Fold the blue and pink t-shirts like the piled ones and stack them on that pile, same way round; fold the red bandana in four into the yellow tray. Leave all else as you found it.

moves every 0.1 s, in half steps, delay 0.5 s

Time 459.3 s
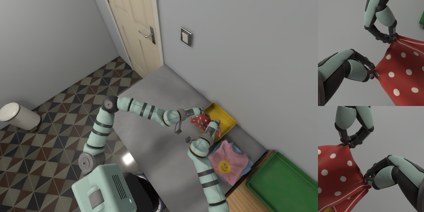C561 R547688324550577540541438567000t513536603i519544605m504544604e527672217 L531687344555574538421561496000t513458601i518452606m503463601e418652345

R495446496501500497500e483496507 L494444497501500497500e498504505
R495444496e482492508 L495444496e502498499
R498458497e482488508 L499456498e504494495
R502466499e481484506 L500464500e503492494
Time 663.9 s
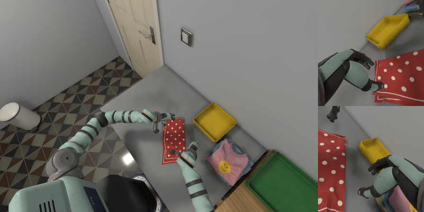C561 R515719305493599509560497580051t513508604i518571605m503571606e516668208 L484720343513599496418509443050t513492605i518429605m503430606e386693342

R487510526503468505500 L488510479495468496500t500503500m500497500
R484510520503472505500t500497500i500503500m500503500 L496512484496472497500t500503500i500497500m500497500e515522478
R484512516505476504500t500497500i500502500 L500512488498476497500t500503500i500498500e519518480
R483514514504480503500 L507514487498478497500t500502500e521520477
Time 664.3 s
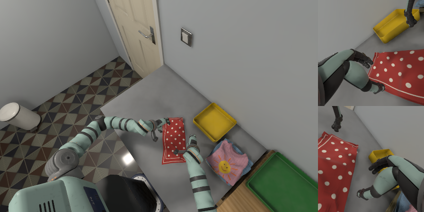C561 R513722312486599508537498593058t512504605i518575605m503575606e513671214 L478722336517598496436508424058t512495605i518425606m503425606e385700338

R484516513501484502500i500501500m501502500 L510516485498480497500i500498500m500499500
R487514514501486502500 L513516482499480498500
R486516512502486503500t500499500i500501500 L513516482499482498500t500501500m500499500
R487516510502486503500 L514514483499484498500
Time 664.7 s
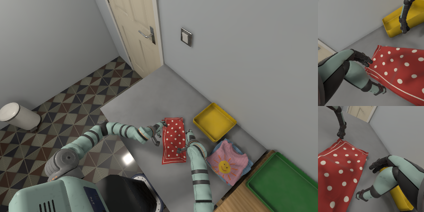C561 R510725318480598507515496599065t512501605i518578606m503578606e509675220 L476725332521598497454507411065t512499605i518422606m503422606e387705332

R487514510503488501500 L514514483499486498500
R489512509503490501500 L512512484499486498500
R490510506501492502500 L510510485499488498500
R492504502 L506504490
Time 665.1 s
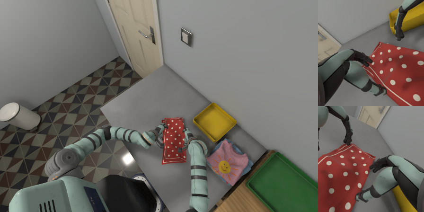C561 R508729322477597505503495600068t512499605i518579606m504580606e504678226 L479729329523597499469507405069t512501605i518420606m503421606e392710326

hold
hold
hold
hold
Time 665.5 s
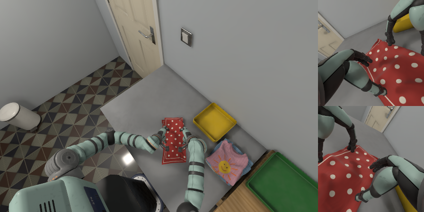C561 R505732324474597505495494600069t512498604i518580606m504580606e500680230 L481733326524597501479506402070t512502605i518420606m503420606e396713321

hold
L498498501
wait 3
R498500497 L499500498
R498504497 L499504498
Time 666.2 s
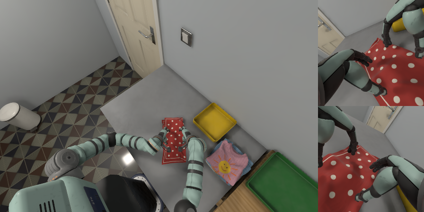C561 R505733325474597504493494600069t512498604i518580606m504580606e498680231 L482734325525597501481506402070t512502605i518420606m503420606e397713320

R498508497 L499506498
R498508497 L499508498
R496508497 L499510498
R496510497 L499510498e499494507
R498510497 L499510498e500494509
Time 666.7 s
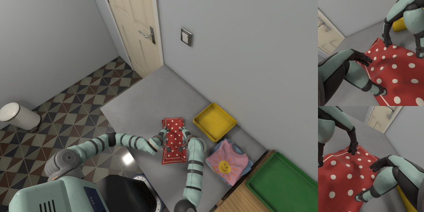C561 R505734325474597504493494600069t512498604i518580606m504580606e498681231 L482734325525597501481506402070t512502605i518420606m503420606e397713320

R498510497 L499508498
R498508497 L499506498
R498504497 L499504498
L499502498
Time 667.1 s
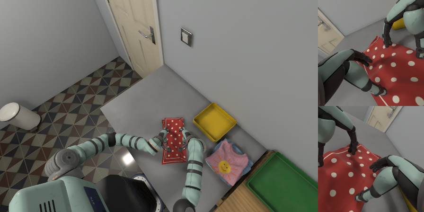C561 R505736325474596504493494600069t512498604i518580606m504580606e497682232 L482737325525597501481506402070t512502605i518420606m503420606e396713320

hold
hold
R500500496t500502500i500498500m500498500 L498500497t500498500i500502500m501501500
R499500494t500507501i499496501 L499500494502500499500t500493501i499504501m501502500
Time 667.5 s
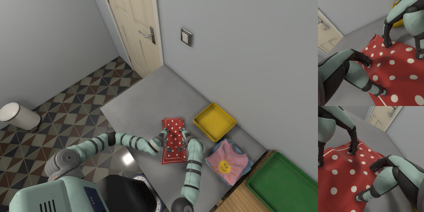C561 R505739325474597504493494600069t512498604i518580606m504580606e495683233 L482739325525597501481506402070t512502605i518420606m503420606e396713321

R498498492t500518501i499490501m500494500 L498500492t500482501i499511501m500506500
R499498489t501529498i499483500m500491499 L498500492t501472498i499517500m500510499
R500500491503500501500t501529497i500483499m500491499 L499500494t501472497i500517499m500509499
R499500494t501524494i500484497m500489498 L500502496t501480496i500513498m500509499
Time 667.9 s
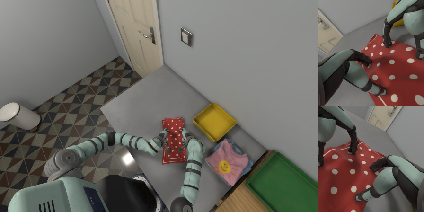C561 R505739325474597504493494600069t513498604i518580606m504580606e495683233 L482739325525597501481505402069t513502605i518420606m503420606e396713321

R498498492t501515495i500485496m500485498 L499500494t499516500i501492499m500499500
R498496492t500506498i500491498m500488499 L498496492502500499500t498518501i500495500m500504501
R500494491502500499500t499495501i500499500m500495500 L497496490t498519501i500492500m500500501
R500496491t499487504i500507502m500501502 L498498492i500499500m500503500
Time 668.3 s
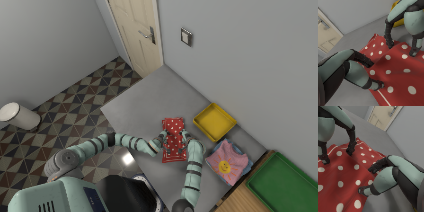C561 R505739323474597504493494600040t514517605i517567606m504573605e496683232 L482739324525597501481506402040t514483605i517434606m503428605e396713320

R500498491t499479504i500514502m499509502 L498500492503500501500t499507500m500501500
R498496492501500502500t499488502i500507501m499503501 L498500492t499499500i500503500m500503500
R498496492503500501500t499490501i500506500m500505500 Lt500492500i500504500m500502500
R500498491t499496500i501500500m500499500 L499500494502500499500t500483498i500509499m500504499
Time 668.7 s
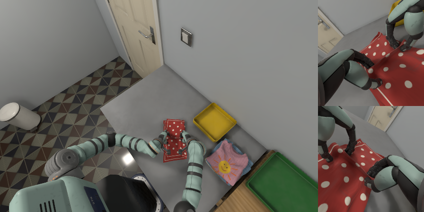C561 R505740323474596505493493599007t514535600i517551603m504558603e498684230 L482739323525597502481507402040t513485604i518434605m504432605e396714320

R500498491 L498500492t501474495i500514497m500507498
R498498492503500501500t499500500i500498500m500498500 Lt502473492i500517496m500510498
R498498492t500502500i500499500m500500499 L499498494503500501500i500513496m500509498
R500498491t500510499i499494499m500498499 L498496492504500500500t501491497i500508498m500508499
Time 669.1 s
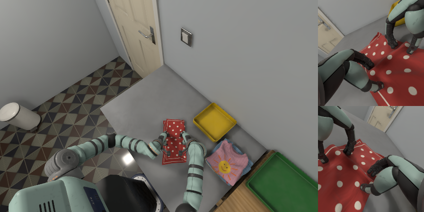C561 R505739321474596506493492599031t513519604i517562605m503563605e499685228 L481739322525597503481508402043t513489604i518434605m504434605e396715319

R498498492503500501500t501519495i499488497m500494498 L498496492t500498501i500504500
R498498492504500500500t501520494i499487497m500493499 L496496493503500498500t499499501
R498496492t499497502i500500501m500498501e505498493 L496498493t499500501m500502501
R498496492503500501500t499492504i501502502m500498502 L498498492503500501500m500502501
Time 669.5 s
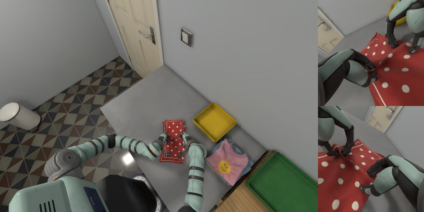C561 R505739320474596507493490599032t513518604i518562605m503562605e500686225 L481740321525597503481508402005t515464599i518450602m504443603e396715318

R501496493503500501500t499491504i501502502m500498501 L498496492503500501500i499503500
R499498494t500499502i501498501m500496501 L499498494t500497499i499504499m500503499
R498498492i500496500m500495500 L499498494t501492498i499507498m500504499
R498498492t500503500i500495500m500495500 L499498494t501489496i500509497m500505498
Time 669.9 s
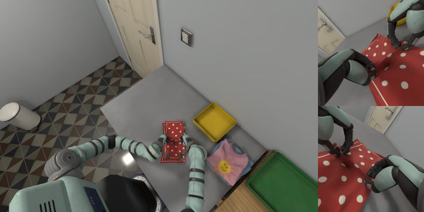C561 R505740319474596509493489599006t514535600i517551603m503557604e502686222 L481740320526596506481511402001t514463600i518451603m504448603e395716317

R500500491m500494500 L497498495t502484493i500513495m500506498
Rt500509497i499495498m500497499 L497498495m500507497
Rt501517494i499490496m500495498 Lm500507498
R498500497t502518493i499489495m500495497 Lt501486494
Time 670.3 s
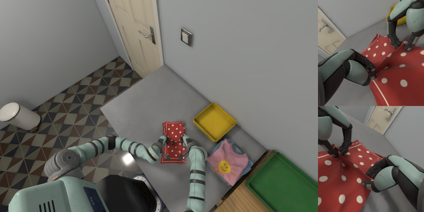C561 R505739318474596510493487599012t513529605i518552605m503554606e503687221 L481740318526596507481512403000t514464601i517452604m504450604e396716316

Rt502517493i500489496 Lt501485493
Rt503522489i499485493m500493497 L499500498t502482491i498515494m501507497
R499498498t503522488i499484493
Rt503523488 Li499516493m500508497
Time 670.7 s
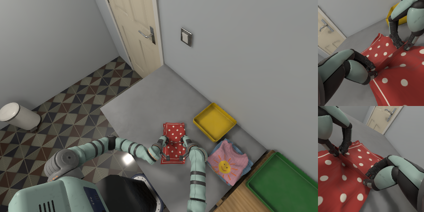C561 R505740317474596510493487599003t513533603i517548605m503549605e503687220 L481740318526596507481512403000t514463601i518452604m503451604e396717316

Rm501493497 Lt502481491
Ri503483493 Li501516493
Lt502481490
L499500498t501480490i497517493m501508497
Li494514494
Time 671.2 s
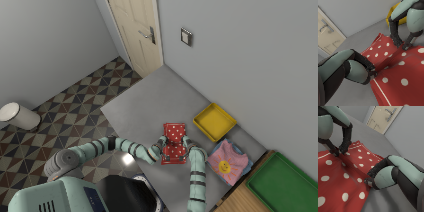C561 R505740316473596510493487599000t512536603i514548604m503548604e503687220 L481740317526596507481512403000t514463602i516452604m504452604e396717315

Rm500493497
Lt501479489i493513494m501508496
Li496515492
Rt504520490i503484493m501494497 L498500501t502483492i496514494m501507497
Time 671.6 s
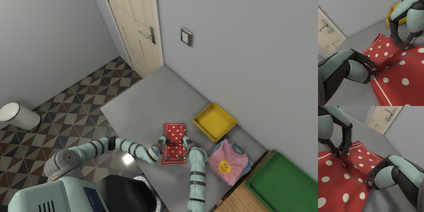C561 R505740316473596510493487599000t512536603i514548605m503548604e503687220 L481739317526596507481513403000t515462602i523455604m503453604e396717315

R500496500t502510496i503491497m501497499 L498498501t500493497i496508497m500503499
R500494500t500496501i502501500m500502501 L498496501t500507502i500498500m500496501
R499490503t498494501 L499494503t500509502i500497500m500497500
R497488504t498488501i499507500m500507501 L498492505t500514502i499494500m500493500
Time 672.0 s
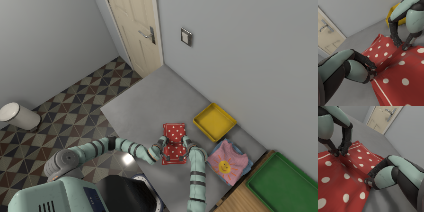C561 R505740316473596510493487599000t512536603i514548605m503548604e503687220 L481739317526596507481513403000t514461602i521454605m503454604e396717315

R496490505t498491501i500505501m500504501 L498490505m500495500
R496490505t499493500i500505500m500505500 L500490504t500508501i500495501m500495501
R498490505t500498500i500502500 L500492504t500503500i500497500e504492511
R498492505t500496500i500505500m500505500 L498494505t500505500i500495500m500495500
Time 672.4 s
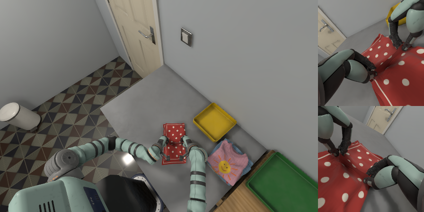C561 R505739317474596510493487599000t514535603i518548605m504548605e503687220 L481739317526596507481512403000t513462602i518453605m503453605e396717315

R498494505t500497500i500504500 L499494507t500503500
R497494504t500495500i500505500m500505500 L501494506t500504500i500496500m500495500
R496496505499500498500 L500496504497498499500i500497500
R497498504497500499500t500495500i500504500m500504500 L499498503t500505500i500495500m500495500
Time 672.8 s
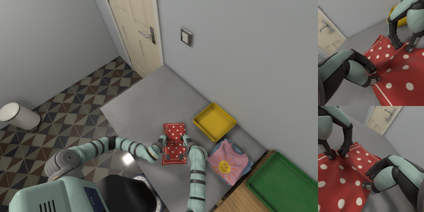C561 R505738318473596510493487599017t512524605i518554605m503554605e503686221 L481738319526596507481512403017t513476605i518446606m503446605e396716317

R497498504496500500500t500494500i500505500m500505500 L499498503496500500500t500506500i500494500m500494500
R498496501496500500500 L499498503
R497498499495500498500 L499498503496500500500
hold
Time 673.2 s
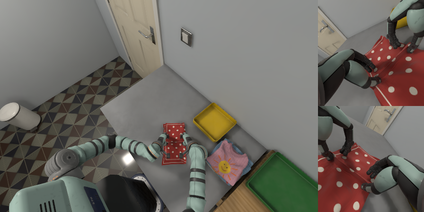C561 R505737320474596510493488599026t512520604i518559605m503559605e502685223 L481737321526596507481512402026t513479604i518442605m503441605e396715318

L499498498498500501500
hold
hold
R499498498 L499498498
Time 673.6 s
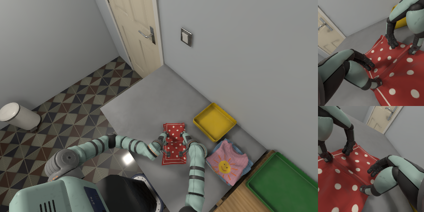C561 R505737321474596507493490599036t512515604i518563605m503564605e501684225 L481737321526597505482509402036t513484604i518436605m503436605e396715318

R499502498496500500500 L499502498497500499500
R497506499493500499500 L497506499494500501500
R497506499 L497506499
R497504499 L497506499
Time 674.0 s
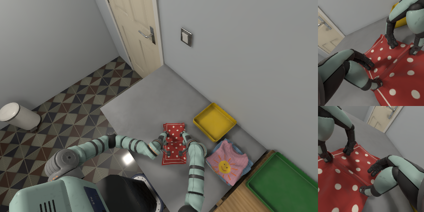C561 R505738321474596506493492599038t512514604i518564605m503564605e501684226 L482738322525597503482508402038t513486604i518435605m503435605e396715318

R498500497
Rt501502500i500498500m500499500 Lt500498500i500502500m500502500
R500500496t501505500 L501500497t500495500i500503500
R499500494t501510498i500494499m500497499 L500500496t500489498i500506499m500503499
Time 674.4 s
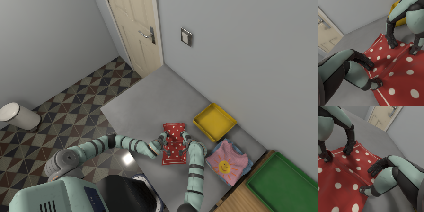C561 R505739321474597503493495600038t512514604i518564605m503564605e499683228 L481739322525597500482505402038t513486604i518435605m503435605e396715318

R498500492t501518496i500490498m500494498 L499500494t501482496i500511498m500506499
R498500492t502524493i500485497m500491498 L499500494t502476493i500516496m500509498
R501498493503500501500t502521493i500487496m500491498 L498500492502500499500t502481493m500509498
R501496493t501515495i499489497m500492499 Lt501487496i500509498m500508499
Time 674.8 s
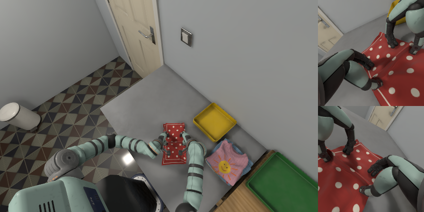C561 R505739321474597503492495600037t512515604i518563605m503564605e499684228 L481739321525597500482505402037t513485604i518436605m503435605e396715318

R498496492t500507498i499494498m500494499 L497498495t500494499
R498496492t500505499i500494499m500496500 L496496493
R498498492502500499500m500496500 L498498492m500504500
R498498492 L499498494502500499500i499507498
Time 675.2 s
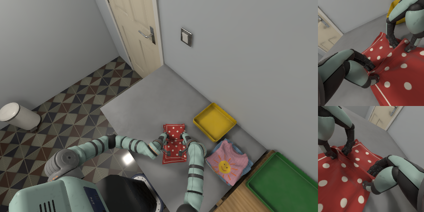C561 R505740320474597503493495600013t514530601i518554603m503559603e500684227 L481740321525597500482505402013t514469601i518447603m504441604e396716317

R501496493503500501500m500496500 L499498494
R501498493t500507498i499492498m500495499 L499498494503500501500t500492497i499509497m500505499
R501498493503500501500t500510496i499490497 L499498494t501487495i500512496m500506498
R500498491t501513495i499488496m501494498 L499498494502500499500t501485494i500513495m500507498
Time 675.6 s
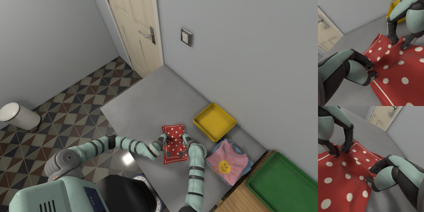C561 R505740319474596504493494600002t514537600i517550603m503553603e501685225 L481740320525597501482506402004t515464601i518449604m504446603e396716317

R498498492503500501500t501516492i499486494m501493497 L496498493503500498500t501483492i499515494m500507497
R499498494504500500500 L496498493i499516494m500508498
Rt501516493m500493498 L497498495502500499500t501483492
R500498496t501515494i500486495m500494498
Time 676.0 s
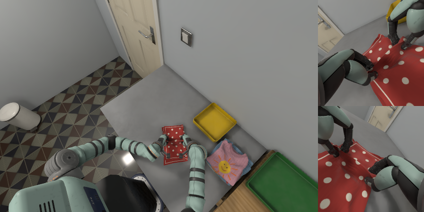C561 R505740318474596506493492599001t515537601i518550604m503551604e502686223 L481740319525597502482507402004t515464601i517449604m504448604e396717316

Rt501514494 L499500498
Rt501516492i500485494m500493497 Lm501508497
Rt501518491i499483493m500492497 Lt500481491i497517493
hold
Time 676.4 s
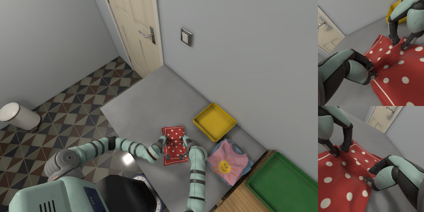C561 R505740317474596508492489599000t514537601i517549604m504549604e503687221 L481740318526597504482509402002t515464601i518449605m503449604e396717315

Rm500492497
Rt502519490i501482492 Lt500480490i498518492m500508496
Rm500492496
Lm500509496
Rt502520490
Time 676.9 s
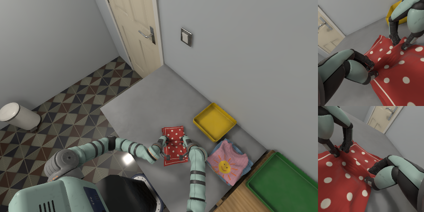C561 R505740316474596508492489599000t514537602i517550605m504549604e503687220 L481740317526596505482510402002t516464602i520450605m504450605e396717315

R499496498 L499498498
R499490498 L499492498e502494508
R499484498m501492497 L497484499500502500500
R499480498500502500500 L498478501
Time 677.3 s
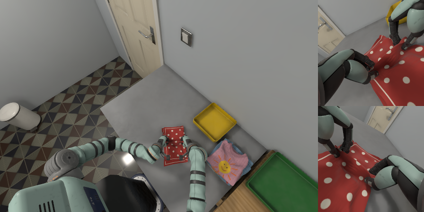C561 R505740317474596508492489599000t514537602i517549605m503548604e503687220 L481740317526596505482510402001t517464602i521450605m504450605e396717315

R499476498 L500476500
R499472498500502500500 L499474498500502500500
R499472498i500481492 L499472498
R496470497500502500500 L500470500
R498468497 L501470502500502500500
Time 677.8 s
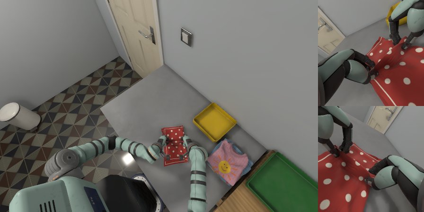C561 R505737316474596508493489599000t514537602i517549605m503546604e504686220 L481737318526597504481510402001t517464602i521450605m504451605e396716316

R499468498500502500500m500493497e509478500 L500468500
R500466500 L498466501502502499500
R501464497500502500500t503521489 L499466503502504499500
R499462498502504499500 L500464504502504499500e510490510
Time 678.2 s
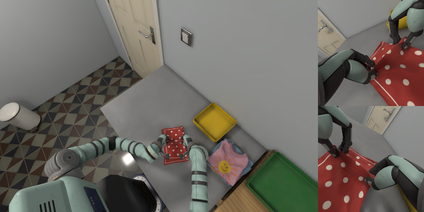C561 R505732317474596509495489599000t513537602i513549605m503546604e506683219 L481732318526597504480509402001t517464602i521450605m504451605e398716315

R499462498502506499500 L501464502502506499500e511488512
R501462497502508499500 L502464503502506499500e509490511
R500462500502508499500 L501462506502506499500
R500462500502506499500 L501462506502508499500
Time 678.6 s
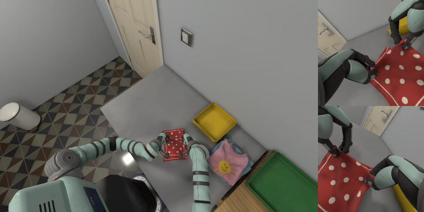C561 R506726317474596509496490599000t513537602i513549605m503545604e508679218 L481726318526596504478510403001t517464602i521450605m504451605e399716314

R502462499501506497500 L503462505501508497500
R502462499501508497500 L503464505503506496500
R501466497503508498500 L503466505503508498500
R501466497503508498500 L503466505503510498500e507480521
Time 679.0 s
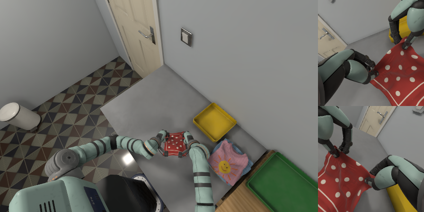C561 R506717317476596512501488599000t513537602i513549605m503545604e511674216 L482718320527596504474511404001t517464602i521450605m504451605e401714316

R503466498503510498500 L506466506503510496500e505478525
R503468498503510498500 L506468506503510496500e504480523
R503470498503510496500 L506470506503510496500e504480520
R503472498503508496500 L505472509503508498500e503480521
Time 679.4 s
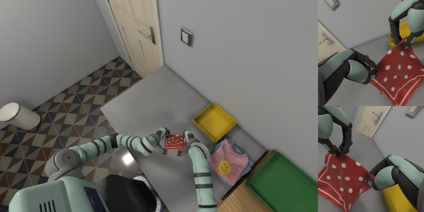C561 R507710317478596514506487599000t513537602i513549605m503545604e513669214 L483710321529596504468513406001t517464602i521450605m504451605e403712318

R503474498503508498500 L506472506503508498500
R503474498502508499500 L506474506502508499500
R503476498502508499500 L506478506501508497500
R502480499503506496500 L505480504503508496500
